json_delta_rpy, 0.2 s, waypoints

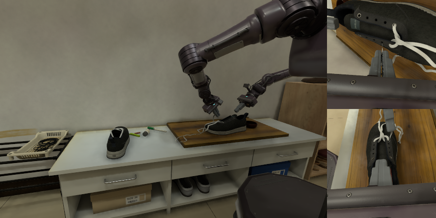R 491 -4 556, -6 76 -64, 100 7 0, 0. L 512 121 528, 19 -63 -75, -10 75 -65, 2. Base. Camera -331 704 808, 94 -25 -25, -25 -97 2

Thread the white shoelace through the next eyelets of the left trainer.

{"right": {"position": {"x": -0.1, "y": -0.5, "z": 0.0}, "rotation": {"roll": -0.1, "pitch": 0.1, "yaw": -0.2}}, "left": {"position": {"x": -2.4, "y": -4.9, "z": -3.8}, "grip": 0.03}, "base": {"forward": 0.1, "left": 0.5, "turn_left": 0.0}}
